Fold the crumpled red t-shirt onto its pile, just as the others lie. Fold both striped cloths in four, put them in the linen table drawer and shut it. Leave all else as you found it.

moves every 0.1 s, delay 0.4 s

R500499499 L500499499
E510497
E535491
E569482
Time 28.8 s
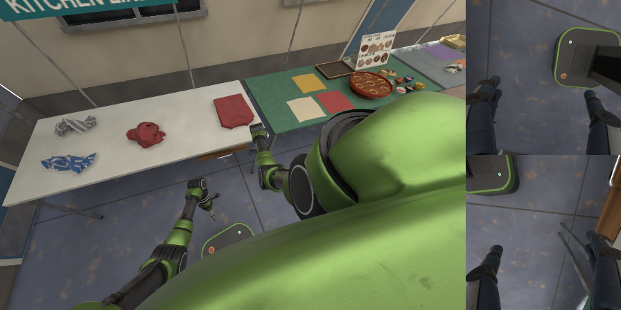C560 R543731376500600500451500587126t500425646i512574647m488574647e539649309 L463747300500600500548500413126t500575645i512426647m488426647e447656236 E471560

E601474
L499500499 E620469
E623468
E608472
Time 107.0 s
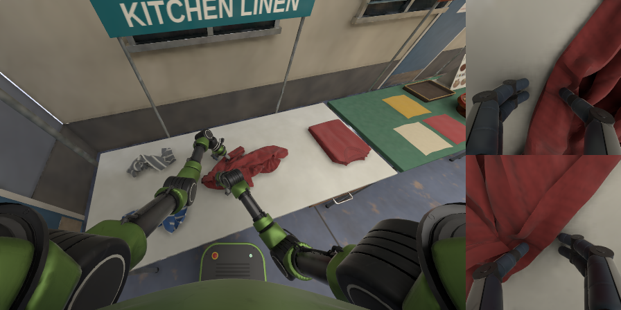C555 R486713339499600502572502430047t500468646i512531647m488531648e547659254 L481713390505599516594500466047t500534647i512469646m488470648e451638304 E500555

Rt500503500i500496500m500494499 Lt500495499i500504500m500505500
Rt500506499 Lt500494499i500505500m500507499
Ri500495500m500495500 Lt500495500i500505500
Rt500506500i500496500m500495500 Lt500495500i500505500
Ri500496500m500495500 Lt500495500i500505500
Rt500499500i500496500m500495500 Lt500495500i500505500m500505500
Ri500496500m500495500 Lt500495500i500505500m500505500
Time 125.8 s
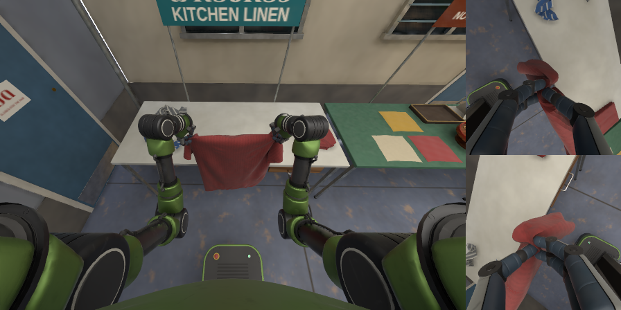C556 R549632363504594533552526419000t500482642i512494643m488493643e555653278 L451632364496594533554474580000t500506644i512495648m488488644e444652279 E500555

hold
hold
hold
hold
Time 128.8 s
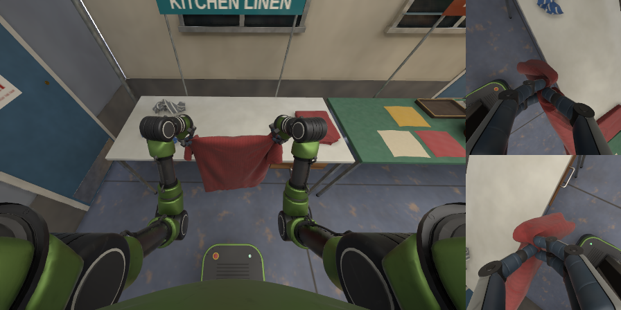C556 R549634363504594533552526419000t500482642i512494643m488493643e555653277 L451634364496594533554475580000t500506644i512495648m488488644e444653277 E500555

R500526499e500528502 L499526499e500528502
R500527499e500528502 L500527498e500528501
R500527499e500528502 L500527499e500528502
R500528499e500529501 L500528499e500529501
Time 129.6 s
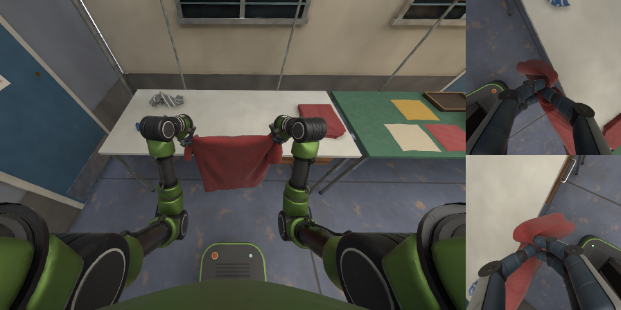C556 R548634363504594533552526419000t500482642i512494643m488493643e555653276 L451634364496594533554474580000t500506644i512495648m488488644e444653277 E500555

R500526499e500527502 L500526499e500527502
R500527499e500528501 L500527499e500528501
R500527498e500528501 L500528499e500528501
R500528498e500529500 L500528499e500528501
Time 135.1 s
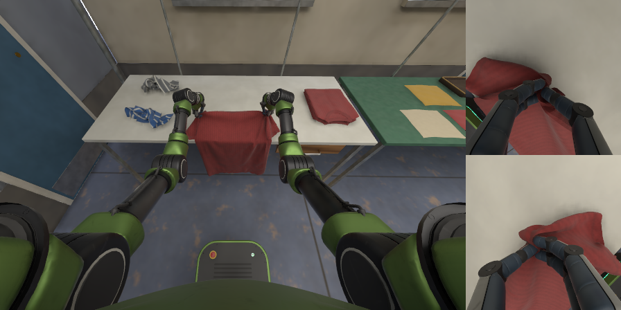C556 R550659435504595532552525419000t500482642i512493642m488493643e555623317 L451659436495595532553475581000t500504644i512494649m488489644e444623317 E500555

hold
hold
hold
hold
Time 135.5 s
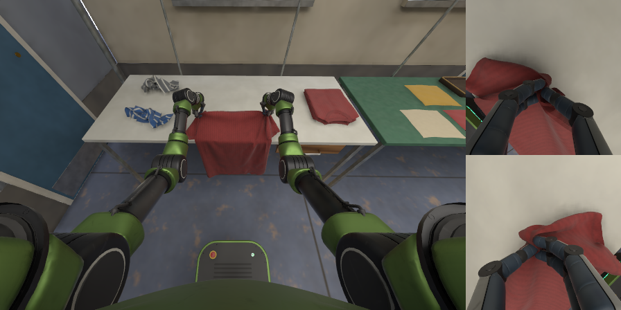C556 R550659435504595532552525419000t500482642i512493642m488493643e555623317 L450659436495595532553475581000t500504644i512494649m488489644e444622317 E500555

hold
hold
B503500500
B510499500
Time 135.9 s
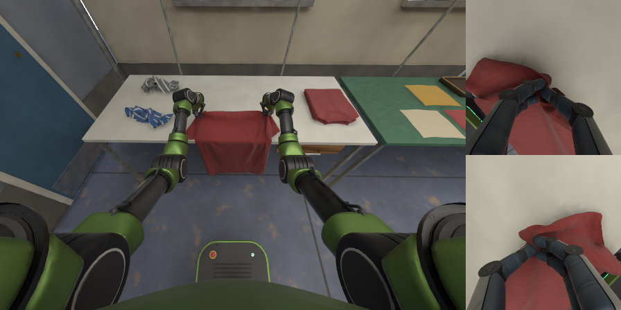C556 R550659435504595532552525419000t500482642i512493642m488493643e555623317 L450659436495595532553475581000t500504644i512494649m488489644e444622317 E500555

B518499500
B525499500
B531499500
B537498500
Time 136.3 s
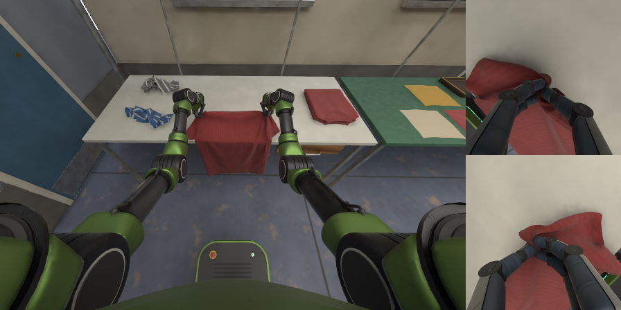C556 R550659435504595532552525419000t500482642i512493642m488493643e555623317 L450659436495595532553475581000t500504644i512494649m488489644e444623318 E500555

L500498499 B542498501
B546497501
B549497500
B551497500
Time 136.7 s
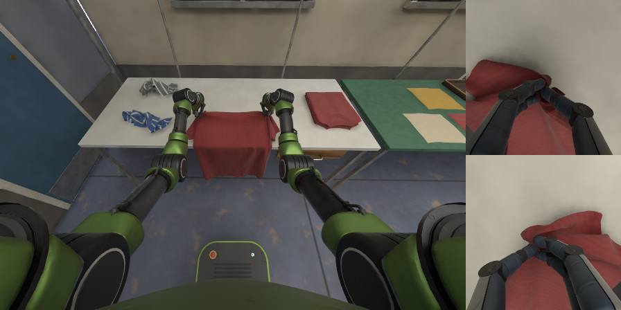C556 R550659436504595532552525419000t500482642i512493642m488493643e555623315 L450659436495595532553475581000t500504644i512494649m488489644e444622316 E500555

L500499499 B551498500
B550498500
B548497500
B546497501
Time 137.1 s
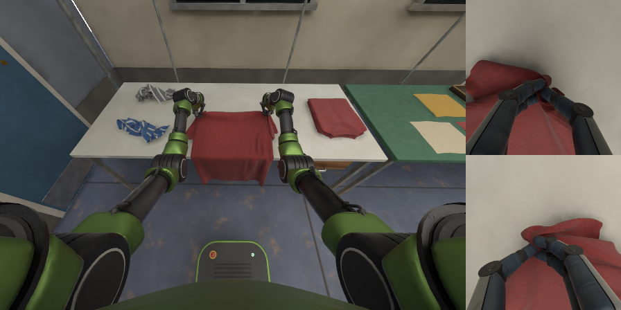C556 R550659435504595532552525419000t500482642i512493642m488493643e555623314 L450659436495595532553475581000t500504644i512494649m488489644e444622315 E500555

R501498498 B542498501
B536498500
B530498500
B523499500
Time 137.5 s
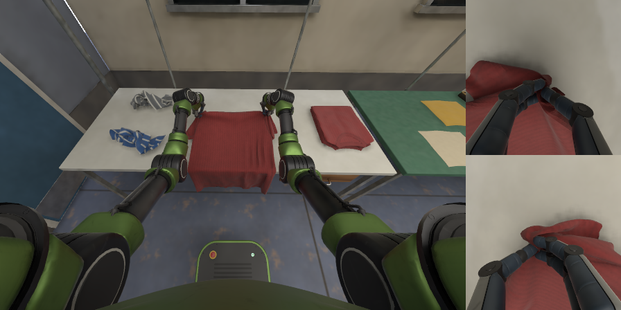C556 R550659435505595532552525419000t500482642i512493642m488493643e555623314 L451659435495595532553475581000t500504644i512494649m488489644e444622315 E500555

B516500500
B509500500
hold
hold
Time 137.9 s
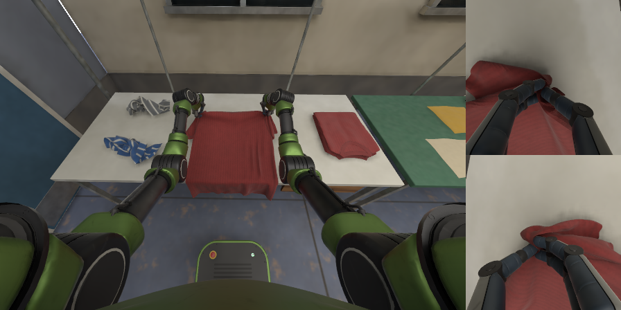C556 R550659434504595532552525419000t500482642i512493642m488493643e555623314 L450659435495595532553475581000t500504644i512494649m488489644e444622315 E500555

hold
hold
hold
hold
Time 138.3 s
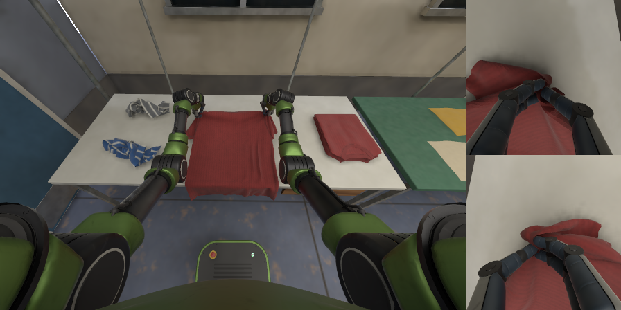C556 R550659435504595532552525419000t500482642i512493642m488493643e555623316 L450659435495595532553475581000t500504644i512494649m488489644e444623317 E500555

hold
hold
hold
hold
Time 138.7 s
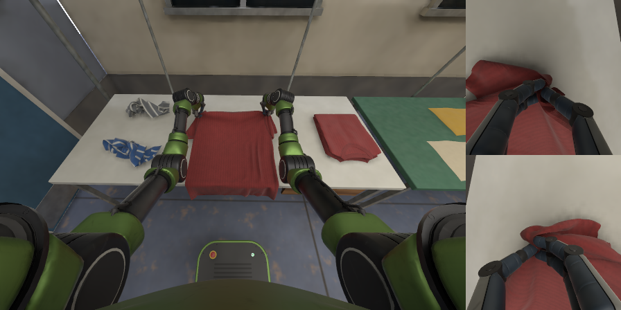C556 R550659435504595532552525419000t500482642i512493642m488493643e555623317 L450659436495595532553475581000t500504644i512494649m488489644e444622317 E500555

hold
B501500500
B505500500
B512500500
B520499500
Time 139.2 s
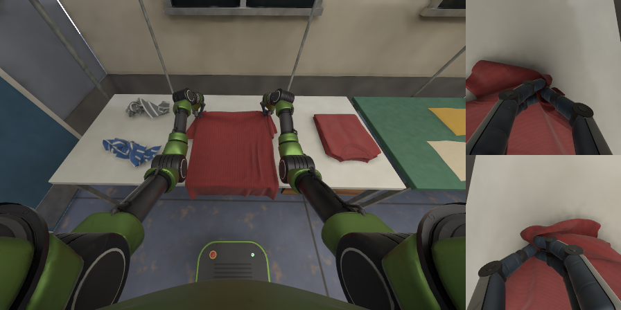C556 R550659435504595532552525419000t500482642i512493642m488493643e555623317 L450659436495595532553475581000t500504644i512494649m488489644e444622317 E500555

B528499499
B534499499
B540498499
B544498500
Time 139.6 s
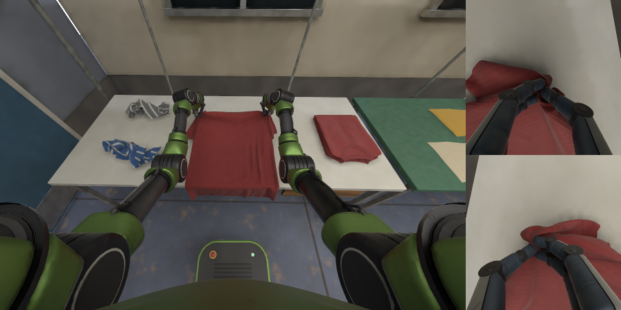C555 R550658436504594533553525419000t500482642i512493642m488493643e555623317 L450658436495595532553475581000t500504644i512494649m488489644e444622318 E500555

B547498500
B549498499
B551498499
B551499499
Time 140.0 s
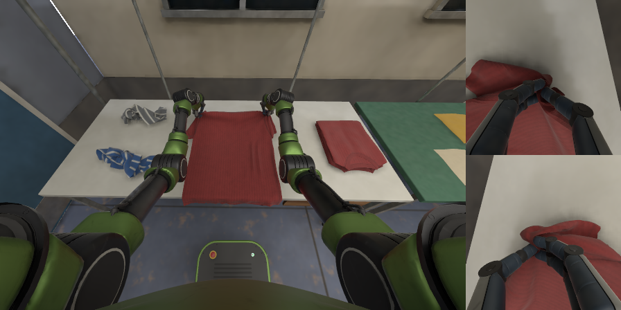C556 R550659435504595532553525419000t500482642i512493642m488493643e555623315 L451659436495595532553475581000t500504644i512494649m488489644e444622316 E500555

B550498499
B547498499
B543498499
B538499499
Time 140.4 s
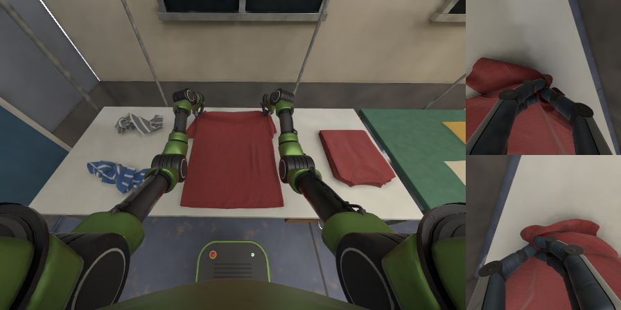C556 R550659435504595532552525419000t500482642i512493642m488493643e555623314 L450659436495595532553475581000t500504644i512494649m488489644e444622315 E500555

B532499500
B525499500
B518499500
B511500500
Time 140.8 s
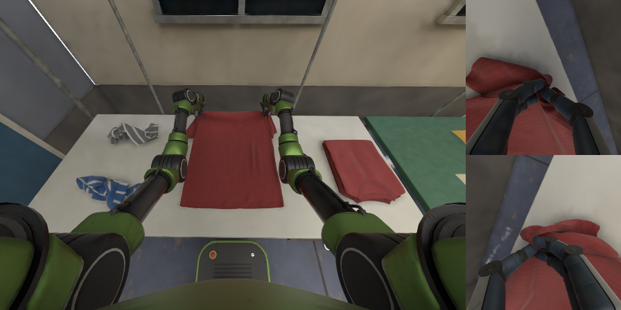C556 R550659435504595532552525419000t500482642i512493642m488493643e555623314 L450659435495595532553475581000t500504644i512494649m488489644e444622314 E500555

hold
hold
hold
hold
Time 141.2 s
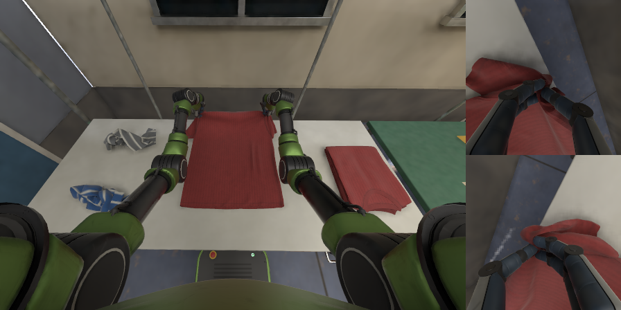C556 R550659434504595532552525419000t500482642i512493642m488493643e555623315 L450659435495595532553475581000t500504644i512494649m488489644e444623316 E500555

hold
hold
hold
hold
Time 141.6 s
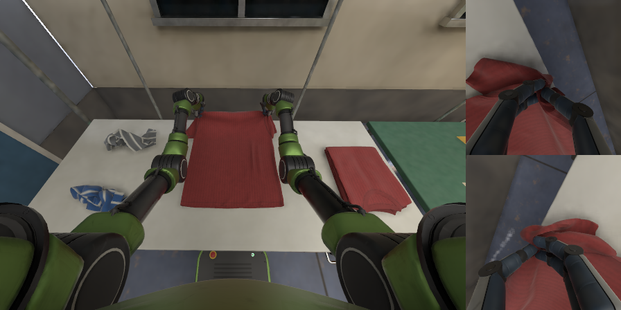C556 R550659435504595532552525419000t500482642i512493642m488493643e555623317 L450658436495595532553475581000t500504644i512494649m488489644e444623318 E500555

hold
hold
R500501500499501500500 L500501500499499500500
R500503501497502500500 L500503501497498500500
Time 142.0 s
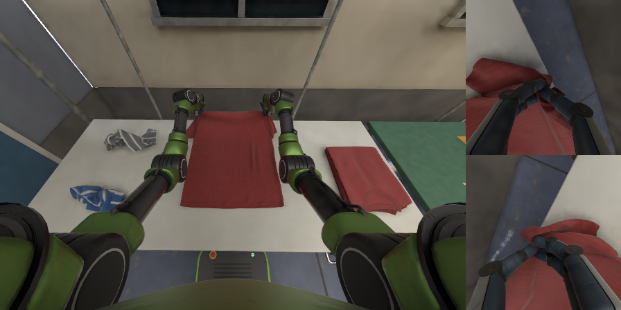C556 R550659435504595532552525419000t500482642i512493642m488493643e555623316 L450659436495595532553475581000t500504644i512494649m488489644e444622317 E500555

R500506502494505499500 L500507503494496501500
R500510503490507499500 L500510505491495501500
R499513503488508499500 L500513505488493501500
R499516501487509499500 L500516503487492501500
R500516497488509499500 L500517498488492501500t500485492i500521490m500505498
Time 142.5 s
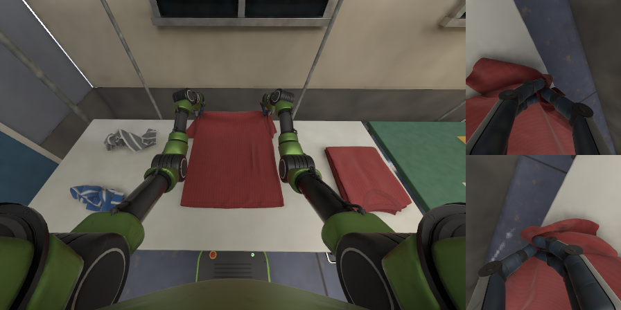C556 R550659435505595531552524418000t500482642i512493642m488493643e555622317 L450659436495595531552476582000t500504644i512494649m488489644e444622318 E500555

R500516492489509500500 L500516493489492500500t500482490i500523488m500508497
R500516488491508500500 L500516488491492500500t500479487i500526486m500510496
R500516484492508500500 L500515484492493500500t500484491i500521489m500506498
R500515482493507500500 L500515481493494500500t500488494i500518491m500502499
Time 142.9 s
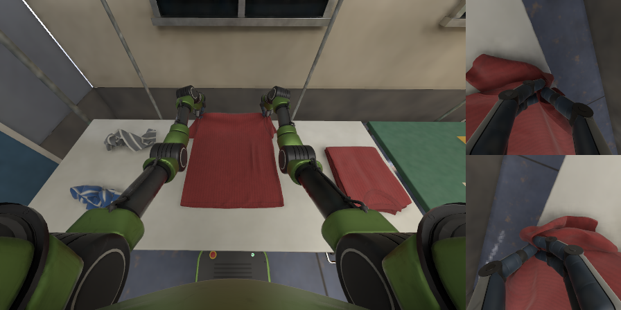C556 R550664436507598519545514412000t500482642i512493643m488493643e554614323 L450664438493598519547486587000t500504644i512494649m488489644e445612324 E500555

R500514480493506500500 L500513480493494500500
R499512479493504499500 L500512479494495501500
R499511479494504499500 L500511478494496501500
R499510480494503499500 L500510479495497502500
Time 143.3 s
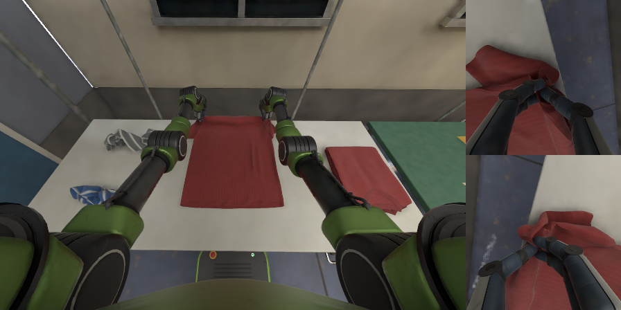C556 R550669434509599507537504407000t500482642i512493643m488493643e553608326 L450670435491599507539497592000t500504644i512494649m488489644e446604328 E500555

R500509482495503498500 L500508481495497502500
R500506486 L500506485
R500505488497501499500 L500505488497499501500
hold
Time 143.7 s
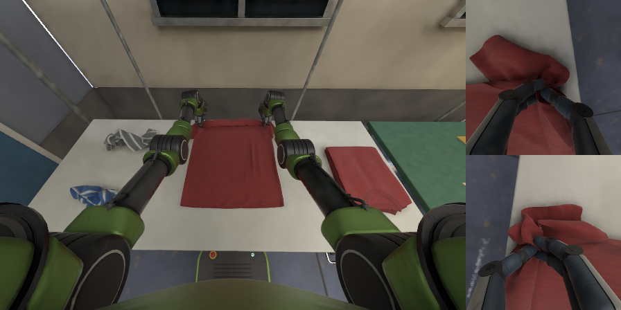C556 R549674428509600500531497405000t500482642i512493643m488493643e552611324 L450674429490600500534503594000t500504644i512494649m488488644e447608326 E500555

Lt500486493i500520490m500505498
Lt500483490i500522488m500507497
Lt500480488i500525487m500510496
Lt500478486i500527485m500512495
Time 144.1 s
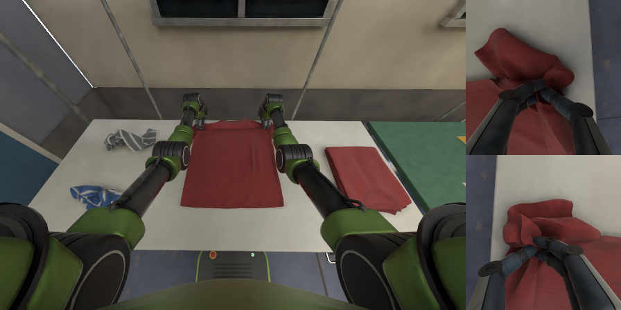C556 R549676423511599495529492405000t500482642i512493643m488493643e551615322 L450676425489599496532508595000t500504644i512494649m488488644e447612324 E500555

Lt500475484i500529483m500514494
Ri500485490m500484490 Lt500475483m500514493
Rt500515494i500496496m500496496 Lt500486491i500517490m500506497
Rt500499501i500518502m500517502 Lt500510499i500493497m500491501
Rt500487504i500533504m500531504 Lt500524502i500481499m500481503
Rt500483504i500530503m500536503 Lt500530503i500475499m500479503
Rt500483503i500524502m500526502 Lt500527502i500474499m500486502
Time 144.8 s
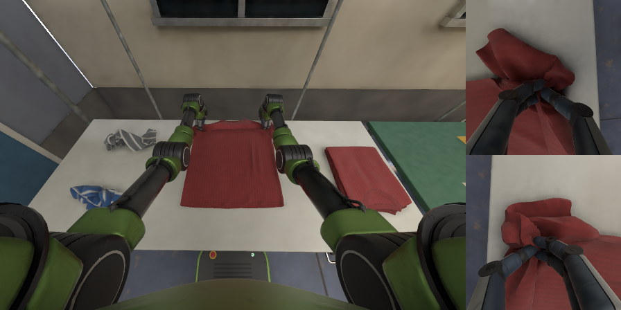C556 R549677423511599494529491405000t500482642i512494643m488493643e551615322 L451677424489599495532509594000t500503643i512494649m488489644e447612324 E500555

Rt500488502i500512501m500513501 Lt500519500i500481498m500494500
Rt500492501 Lt500505500i500495500m500499500
Ri500502500m500501500 Lt500498500m500501500
Lt500485498i500511499m500509498
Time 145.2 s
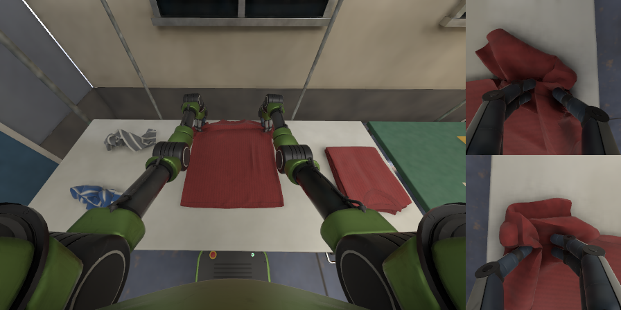C556 R549677423511599494529491405035t500472645i512523646m488524646e552615322 L450677424489599494532509594037t500528645i512476647m488472646e447612324 E500555

Rt500502499i500497499m500497499 Lt500474493i500519496m500518495
Rt500509498i500494499m500494499 Lt500471490i500523494m500522493
Rt500514497i500491498m500491498 Lt500482495i500516497m500515497
Rt500513497i500491498m500491498 Lt500496501i500506500m500506501
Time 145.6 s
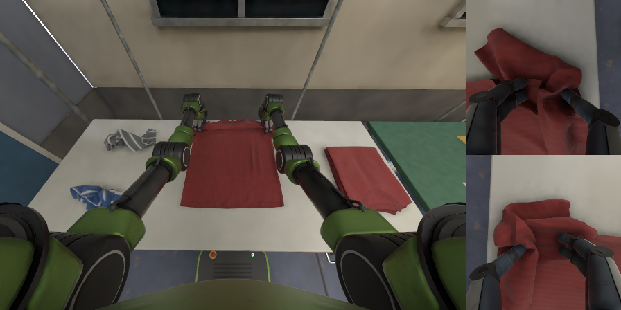C556 R549677423511599494529491405050t500464646i512531647m488531647e552615322 L450677424489599495532509594051t500536645i512466646m488470646e447612324 E500555

Rt500507499i500494499m500494499 Lt500505505i500500503m500500503
Rt500502501i500497501m500497501 Lt500505504i500498502m500499502
Rt500499501 Lt500504503i500498502m500499502
Rt500499501m500500501 Lt500503502
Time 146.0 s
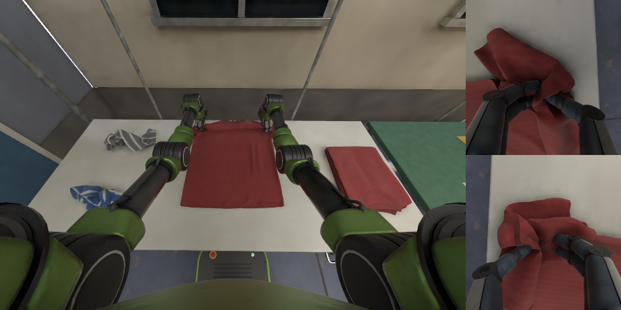C556 R549677423511599494529491405034t500474644i512524645m488524645e551615322 L450677424489599495532509594003t500509638i512488642m488489642e447612324 E500555

R500498498 Lt500503501m500499501
Rt500499501 L500498498t500502501i500499501m500499501
Lt500502501
Rt500499501 Lt500502501i500499501m500499501
R500498498i500500501 L500498498
R500496498501500500500 L500496498
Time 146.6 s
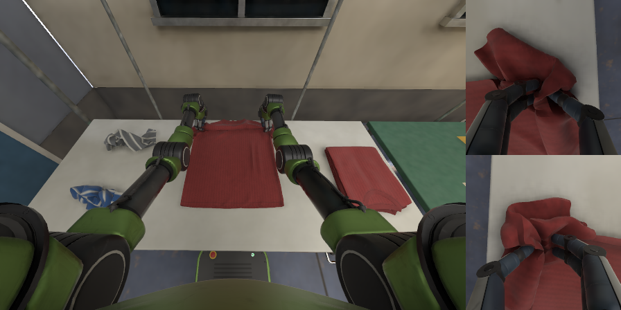C556 R549677423511599494529491405027t500477644i512520646m488521646e551615322 L450677424489599495532509594012t500516644i512485645m488488645e447613324 E500555

R500493498 L500493498501501500500
R500488498502498499500m500500501 L500487498502502500500
R500481498503497499500 L500481497503503501500
R500474498504496498500 L500474497504504502500
R500468498504495498500t500494500i500510500m500509500 L500468497504505502500
R500465498505494497500t500493500i500511500m500510500 L500465498505506502500
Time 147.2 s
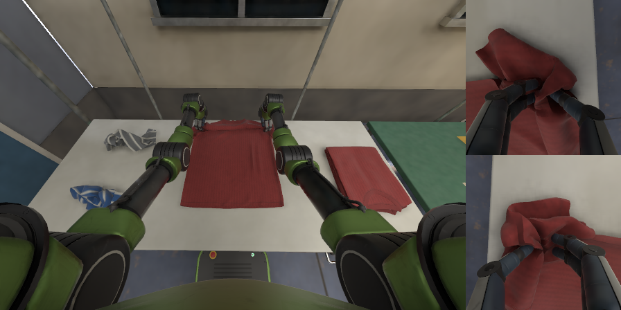C556 R549676422511599494529491405028t500475645i512520647m488521646e551616322 L450676424489599495532509594016t500518645i512484646m488486646e447613323 E500555

R500464498505494498500t500494500 L500464498505506502500
R500466498505494498500 L500467498505506502500t500508501i500491500m500489500
R500470498504495498500 L500470498504505502500t500514501i500485500m500483500
R500476498503496498500 L500476498503504502500
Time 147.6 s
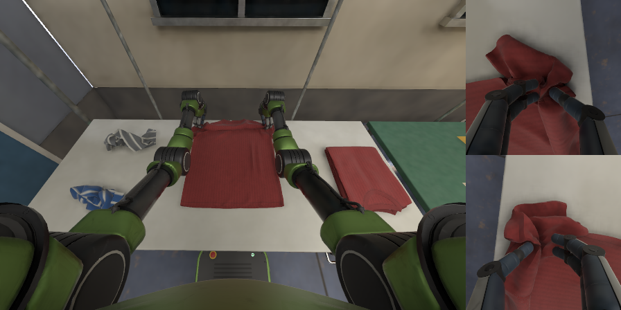C556 R549669422513599498532494406031t500474645i512522647m488523647e551619320 L450669424487599499535506593016t500518645i512484646m488486646e447617321 E500555

R500482499502497499500 L500482498502503501500m500491500
hold
hold
hold
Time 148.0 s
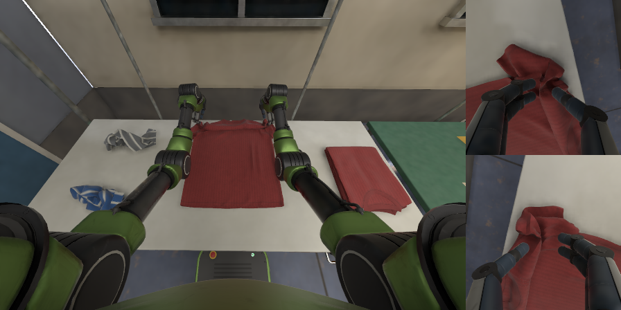C556 R549659422515599505538499408045t500468645i512531647m488531647e551621318 L450659424485599505541501591030t500525645i512477646m488478647e447619319 E500555

L500498499
hold
hold
hold
